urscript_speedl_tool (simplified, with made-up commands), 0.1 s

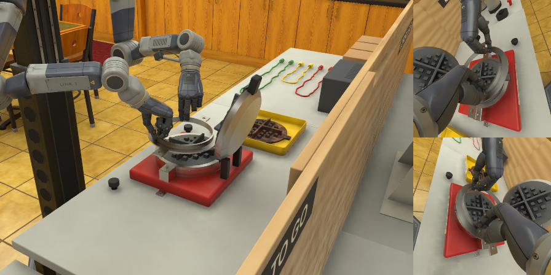R -128 544 1028, 0 100 0, 86 0 51, 0, tips 15 41 123, 24 53 125, 6 53 125, -10 43 56, -22 42 51. L -55 544 1160, 0 100 -1, -1 1 100, 0, tips 15 -40 124, 24 -52 126, 6 -53 125, -10 -43 56, -22 -41 51. Base. Camera 1484, 1 47 88, 100 -3 0

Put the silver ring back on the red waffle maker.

right: speedl(in_tool([-0.019, 0.048, 0.065, 0.00, 0.00, 0.00]), a=5)
right: rq_move(255)
right: set_thumb([0.000, 0.000, 0.000])
right: set_index([0.000, 0.000, 0.000])
right: set_middle([0.000, 0.000, 0.000])
right: set_ring([0.000, 0.000, 0.000])
right: set_little([0.000, 0.000, 0.000])
left: speedl(in_tool([-0.051, 0.004, 0.067, 0.00, 0.00, 0.00]), a=5)
left: rq_move(255)
left: set_thumb([0.000, 0.000, 0.000])
left: set_index([0.000, 0.000, 0.000])
left: set_middle([0.000, 0.000, 0.000])
left: set_ring([0.000, 0.000, 0.000])
left: set_little([0.000, 0.000, 0.000])
set_base([0.000, 0.000, 0.00])
